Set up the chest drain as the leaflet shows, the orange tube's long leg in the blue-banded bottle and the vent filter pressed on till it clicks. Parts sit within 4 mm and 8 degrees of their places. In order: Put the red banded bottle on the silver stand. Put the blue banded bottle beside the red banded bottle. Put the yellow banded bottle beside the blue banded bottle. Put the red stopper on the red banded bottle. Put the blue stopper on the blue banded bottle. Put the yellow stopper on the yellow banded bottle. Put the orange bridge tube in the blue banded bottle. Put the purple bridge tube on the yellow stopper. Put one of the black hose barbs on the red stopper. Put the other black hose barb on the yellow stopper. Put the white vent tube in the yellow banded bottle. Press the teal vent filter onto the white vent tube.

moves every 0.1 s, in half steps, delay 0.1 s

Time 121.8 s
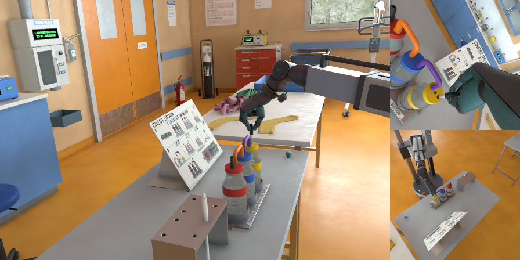C518 R547592541505597524401502514002t516541621i521558621m504558621r492532579l482532570e588545510

hold
hold
R500514500
R500526500
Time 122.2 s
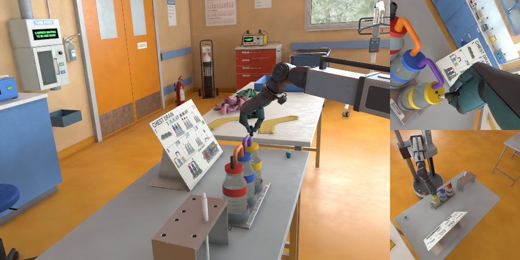C518 R547593541505597524401502514002t516541621i521558621m504558621r492532579l482532570e588546510

R500532500
R500530502
R500518502500500502500
R500506502
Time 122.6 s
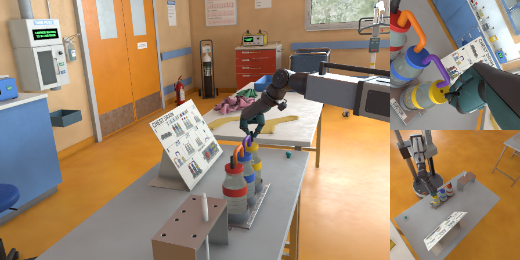C518 R547599541505597524401502514002t516541621i521558621m504558621r492532579l482532570e588551509

hold
hold
Rt498501500i500498500m500497499
Rt499500500i500499500m500499500
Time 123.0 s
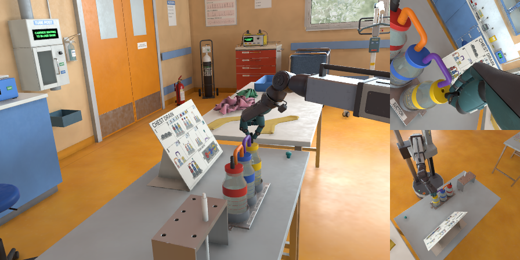C518 R547600541504597524401501514002t516541622i521558621m504558621r492532579l482532570e588551510

Rt500500499i500501500m500501500
Rt500501499
Rt500500499i500502500m500501500
Rt500499500m500501500
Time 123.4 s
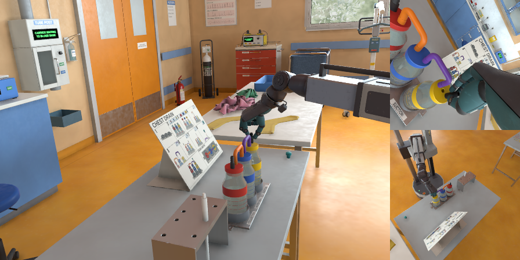C518 R547600541504597524401501514005t516539622i521559622m504559621r492532579l482532570e588551510

Rt500497500i500503500m500503500
Rt500491500i500509500m500508500
Rt500486500i501514501m501512501
R500496500t499487500i502513501m502511501
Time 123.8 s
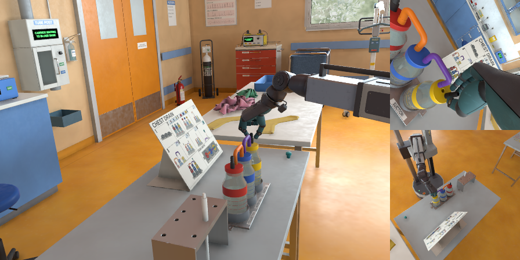C518 R547600541504597524401501514017t516533621i521566622m504565622r492532579l482532570e588551510

R500480500m502506501
R498458498
R488440488500496500500i501500500
R478436472500490500500i501498500
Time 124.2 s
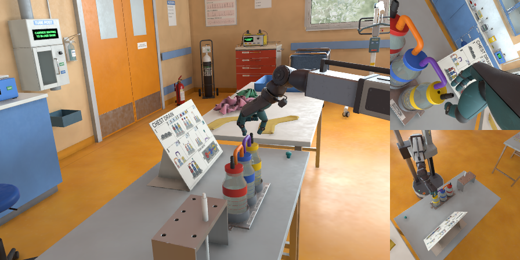C518 R546594541504597524401501514037t515523621i523576623m506573623r492532579l482532570e588548509

R465440448502486500500
R458450427502484500500i500498500
R456466415500482502500
R457480407500480502500
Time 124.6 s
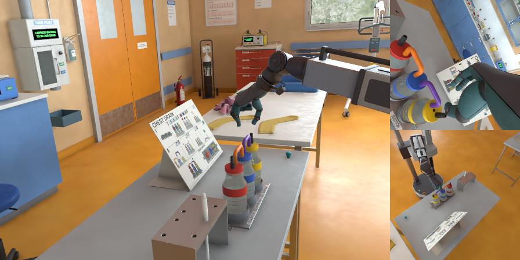C518 R539582528502597526400501503036t515522621i524574623m506573623r492532579l482532570e583538502

R460492403500480500500
R460496401500480500500
R462500403500480500500
R462502403500480502500
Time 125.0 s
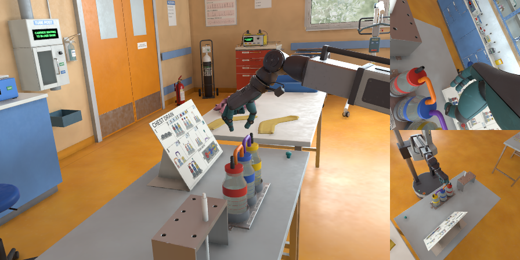C518 R530580507498596526401500489036t515522621i524573623m506573623r492532579l482532570e578535487

R462504401500480502500
R462506403500480500500
R460506401500480500500
R462506403500480502500
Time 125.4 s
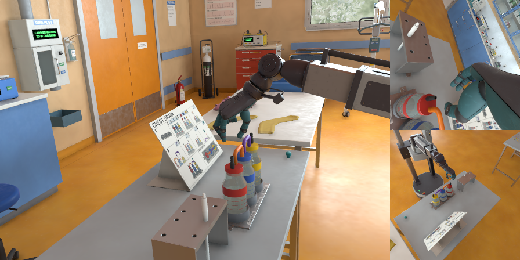C518 R522581486494596527403501475036t515522621i524573623m506573623r492532579l482532570e573536472

R462506401500478502500
R462506403500478502500
R462506405500480502500
R460508405500480500500
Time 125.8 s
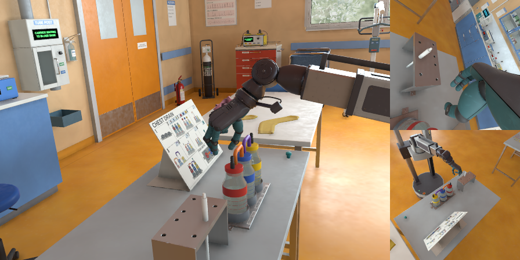C518 R514582465488596526408500460036t515522621i524573623m506573623r492532579l482532570e567537458

R462512405500480500500
R462516405500480502500
R465524408500480502500
R470532417500482502500
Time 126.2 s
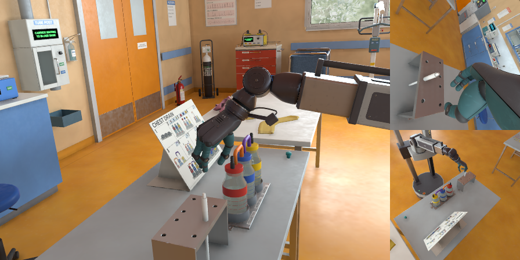C518 R506585444484595525415500447036t515522621i524573623m506573623r492532579l482532570e560539444

R477534438500486500500
R486530461500492500500
R494516485
hold
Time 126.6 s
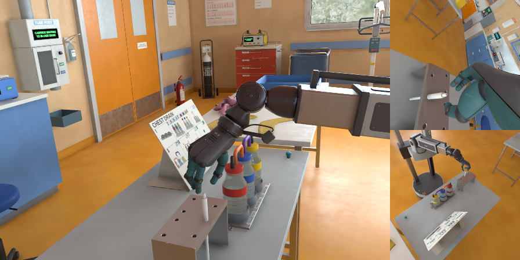C518 R501591432482595525420501440036t515522621i524573623m506573623r492532579l482532570e555545434

R500500502
hold
R500502502
R499514504
R501526506500498500500
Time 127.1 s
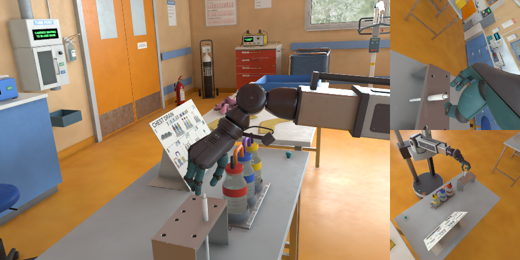C518 R501592432482595525420500440036t515522621i524573623m506573623r492532579l482532570e555546434

R501532504
R500534502
R500532502
R500528502
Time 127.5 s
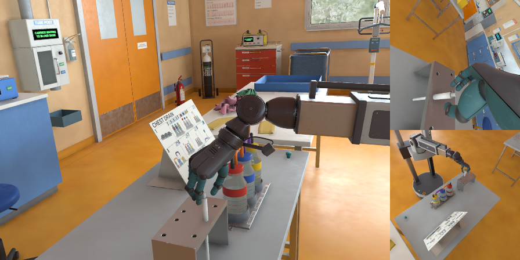C518 R501599432482595525420500440036t515522621i524573623m506573623r492532579l482532570e555551434

R499516504
hold
hold
hold
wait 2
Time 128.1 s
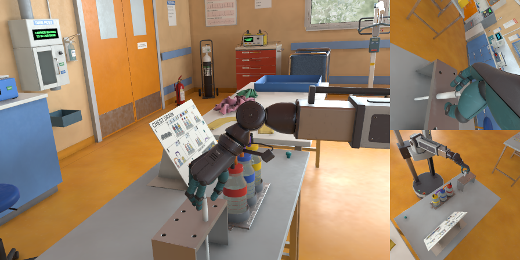C518 R501602432482595525420500440036t515522621i524573623m506573623r492532579l482532570e555554434

R502498502
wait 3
Rt501507501i498497500m498497501
Rt500506501i499497500
Rt500507501m498497501
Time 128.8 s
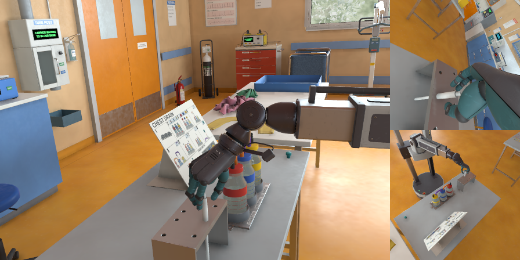C518 R501602432482595525420500440034t515524622i523573623m506573623r492532579l482532570e555554434

Rt501508500i500497500m499497501
Rt501509499m499496500
Rt502509499i500497500m500496500
Rt501507499i500497500m500495499
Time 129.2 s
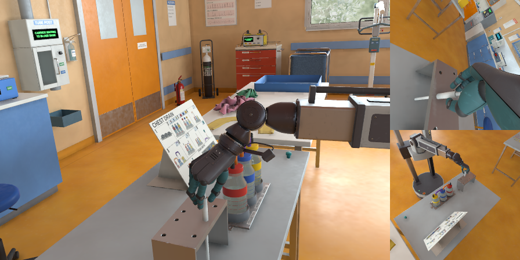C518 R501602432482595525420500440020t516534622i522569623m504568624r492532579l482532570e555554434

Rm500495499
Rt500502500i499497500m500495499
Ri499497500m500495499
Rm501495499
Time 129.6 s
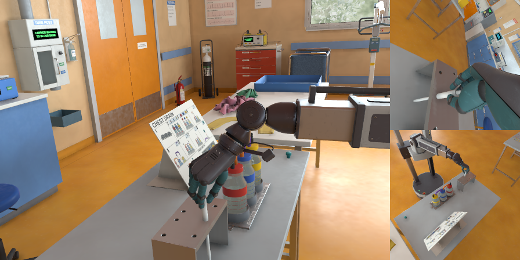C518 R501602432482595525420500440009t517540622i522566623m503563623r492532579l482532570e555554434

Rt500502500i500496499m501494498
R500496502t499503499i500495499
R500478502t499505498
R500454502t498506498
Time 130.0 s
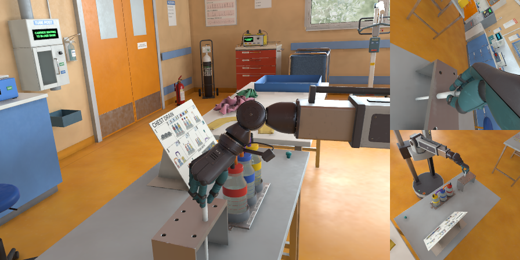C518 R501601432482595525420500440007t517539622i522562622m504559623r492532579l482532570e555554434

R500434502t498507497
R500420502t498508497
R500414502
R499414504
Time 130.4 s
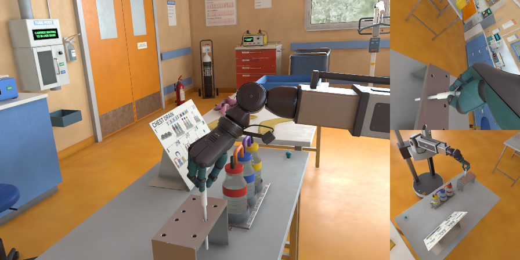C518 R501589432482595525420500440006t516540622i522561622m504560623r492532579l482532570e555543434

R499416504
R501422506
R506434513498504500500
R510446528498508500500
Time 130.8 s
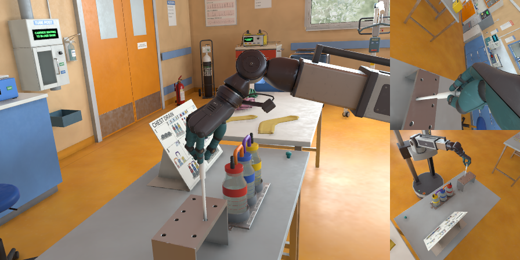C518 R501571432482595525420500440006t516540622i522561622m504560623r492532579l482532570e554528435

R520450554500512500500
R531446575500514500500
R538448587498516500500
R539448593498516500500
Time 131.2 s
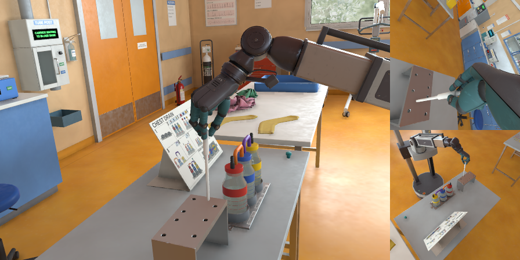C518 R506560442484595525416500446006t516540622i522561622m504560623r492532579l482532570e558519441

R539450593500516500500
R539452593500518500500
R538452595500518500500
R539454593500516500500
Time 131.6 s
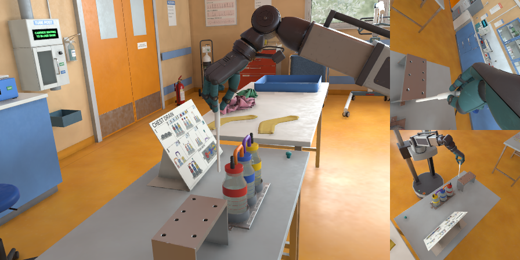C518 R514549461486596526410499457006t516540622i522561622m504560623r492532579l482532570e565510454

R538454595500516500500
R538460597500516498500
R538466599500518498500
R540474601500518500500
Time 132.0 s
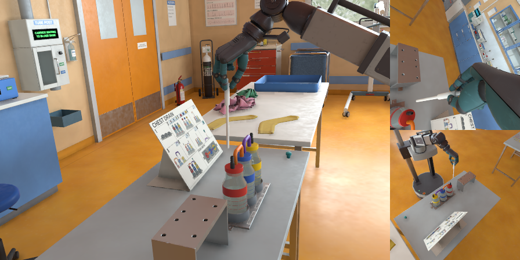C518 R522539480489596527405499468006t516540622i522561622m504560623r492532579l482532570e572502468

R540484601502516500500
R541488603502516498500
R539494603502516498500
R541500605502518500500
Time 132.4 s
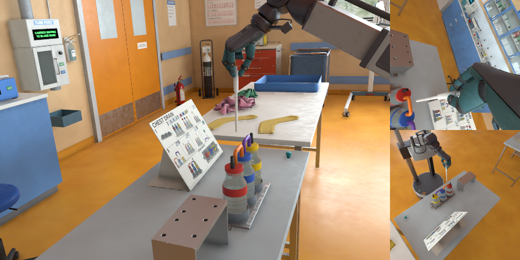C518 R531535501493596528402499479006t516540622i522561622m504560623r492532579l482532570e578498483

R541508605502518500500
R540516601500516500500
R536530594500516498500
R532540586502516498500
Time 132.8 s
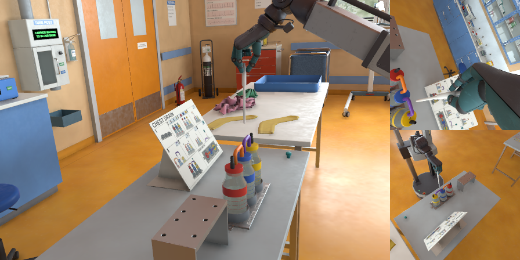C518 R540536523496596529400499491006t516540622i522561622m504560623r492532579l482532570e584499499

R525540564502512500500
R516534543502508500500
R507520521
hold
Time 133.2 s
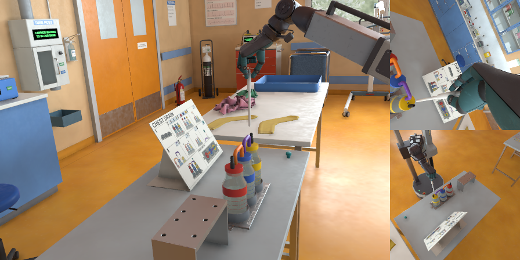C518 R545544537499596529400499500006t516540622i522561622m504560623r492532579l482532570e588505508

hold
hold
hold
R500516502496500499500
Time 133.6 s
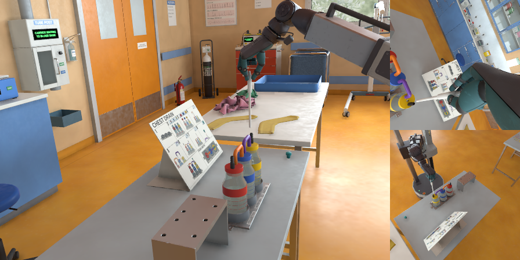C518 R546545538499595530400499501006t516540622i522561622m504560623r492532579l482532570e588506509

R500534502492500501500
R500548502
R500550502
R500546502
